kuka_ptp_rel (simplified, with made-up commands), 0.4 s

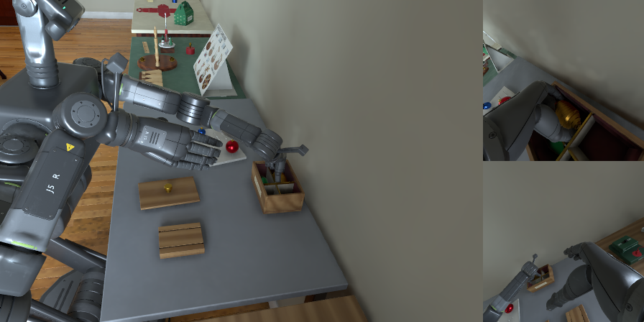R joints 77 72 -25 137 83 -77 110, 388 -191 397, 32 78 -54, 91 -41 -4, 96, tips 15 -12 123, 21 106 124, 4 106 125, -13 107 122, -28 104 102. L joints 76 8 -71 55 28 -101 117, 652 146 42, 17 -4 -99, -25 -97 0, 45, tips 15 -5 124, 15 -85 125, 6 -45 62, -10 -43 56, -22 -42 51. Torso joints 251. Base. Camera 457 -798 782, 5 81 -58, 100 -1 7

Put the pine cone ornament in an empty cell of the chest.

L: PTP_REL {A1 -0.04, A2 -0.06, A3 0.01, A4 -0.11, A5 -0.05, A6 0.07, A7 0.00}
L: GRIP(47.4)
L: SET_thumb({thumb_x -0.5, thumb_y 12.9, thumb_z 0.0})
L: SET_index({index_x -0.8, index_y -12.8, index_z 0.2})
